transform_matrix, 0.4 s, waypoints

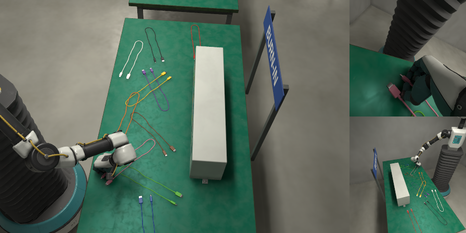R 175 -494 -5, -14 -4 -99, -28 96 0, 4, tips 18 29 105, 19 53 107, 6 44 74, -10 40 66, -21 39 60. Base. Camera -148 -1092 1344, 47 33 -82, 62 -79 3
matrix: -0.949 -0.284 -0.138 0.175 -0.282 0.959 -0.036 -0.494 0.142 0.004 -0.990 -0.005; gripper: 0.004; thumb: 0.018 0.029 0.105; index: 0.019 0.053 0.107; middle: 0.006 0.044 0.074; ring: -0.010 0.040 0.066; little: -0.021 0.039 0.060
base: 0.000 0.000 0.000

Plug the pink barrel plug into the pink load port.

matrix: -0.950 -0.282 -0.134 0.174 -0.279 0.960 -0.039 -0.495 0.139 0.000 -0.990 -0.004; gripper: 0.000; thumb: 0.019 0.045 0.099; index: 0.022 0.041 0.099; middle: 0.007 0.044 0.069; ring: -0.010 0.040 0.061; little: -0.020 0.040 0.055
